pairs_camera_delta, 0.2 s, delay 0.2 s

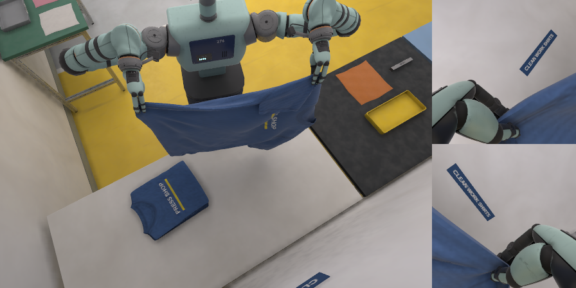R -224 -103 689, -2 77 63, 22 62 -75, 0, tips 10 31 105, 18 39 104, 3 39 105. L 308 -197 712, 6 76 65, -7 -65 76, 0, tips 13 -29 105, 18 -41 105, 4 -40 106. Base. Camera 2051, -3 -36 -93

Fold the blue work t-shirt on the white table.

R: position x=+0 y=+0 z=+0 thumb thumb_x=+7 thumb_y=+33 thumb_z=-17 index index_x=-4 index_y=-20 index_z=-12 middle middle_x=+2 middle_y=-10 middle_z=-6 | L: position x=+0 y=+0 z=+0 thumb thumb_x=+4 thumb_y=-35 thumb_z=-18 index index_x=-3 index_y=+21 index_z=-12 middle middle_x=+2 middle_y=+12 middle_z=-8
